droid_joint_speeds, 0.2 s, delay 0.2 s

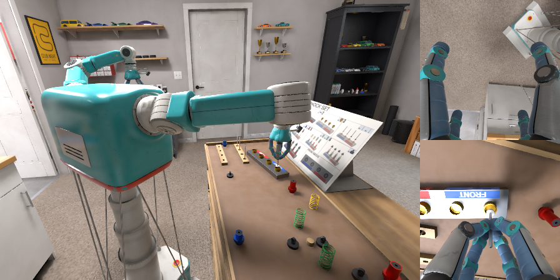R joints 51 93 -59 101 -84 78 15, 400 -507 958, -1 0 -100, -99 -11 1, 0, tips 0 -5 124, 7 0 123, 0 7 124, -6 0 124. L joints 96 85 -64 114 -63 104 -36, 368 328 1179, -1 0 -100, 0 -100 0, 126, tips 0 73 123, 73 0 123, 0 -73 123, -73 0 123. Torso joints 470. Base. Camera -344 -677 1327, 77 52 -37, 55 -83 -4

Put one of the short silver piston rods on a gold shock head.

[-0.01, -0.01, -0.01, 0.00, -0.02, -0.02, 0.01, 1.00, 0.000, 0.000, 0.000, 0.000, 0.000, 0.000, 0.000, 0.000, 0.000, 0.000, 0.000, 0.000, 0.00, 0.00, 0.00, 0.00, 0.00, 0.00, 0.00, 0.00, 0.000, 0.000, 0.000, 0.000, 0.000, 0.000, 0.000, 0.000, 0.000, 0.000, 0.000, 0.000, 0.000, 0.000, 0.000, 0.00]
